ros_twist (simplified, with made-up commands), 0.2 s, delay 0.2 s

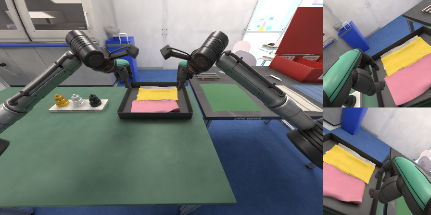R 612 -76 165, 20 13 -97, 98 -1 20, 17, tips 15 24 124, 15 69 126, 7 44 74, -10 40 66, -22 39 59. L 610 134 168, 21 -14 -97, -98 0 -21, 17, tips 15 -24 124, 15 -69 126, 6 -43 74, -10 -40 66, -21 -39 60. Base. Head 0 28. Camera 190 0 397, 75 0 -66, 0 -100 0

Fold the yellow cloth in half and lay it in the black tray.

right_twist: {linear: {x: -0.055, y: -0.089, z: 0.041}, angular: {x: -0.04, y: -0.27, z: -0.04}}
right_gripper: {position: 0.054}
right_thumb: {thumb_x: 0.000, thumb_y: -0.053, thumb_z: 0.001}
right_index: {index_x: 0.000, index_y: 0.057, index_z: -0.002}
right_middle: {middle_x: 0.000, middle_y: 0.000, middle_z: 0.000}
right_ring: {ring_x: 0.000, ring_y: 0.000, ring_z: 0.000}
right_little: {little_x: 0.000, little_y: 0.000, little_z: 0.000}
left_twist: {linear: {x: -0.051, y: 0.039, z: 0.037}, angular: {x: 0.03, y: -0.27, z: 0.00}}
left_gripper: {position: 0.054}
left_thumb: {thumb_x: 0.000, thumb_y: 0.056, thumb_z: 0.001}
left_index: {index_x: 0.004, index_y: -0.056, index_z: 0.001}
left_middle: {middle_x: 0.000, middle_y: 0.000, middle_z: 0.000}
left_ring: {ring_x: 0.000, ring_y: 0.000, ring_z: 0.000}
left_little: {little_x: 0.000, little_y: 0.000, little_z: 0.000}
cmd_vel: {linear: {x: 0.000, y: 0.000}, angular: {z: 0.00}}
head: {pan: 0.00, tilt: 0.00}
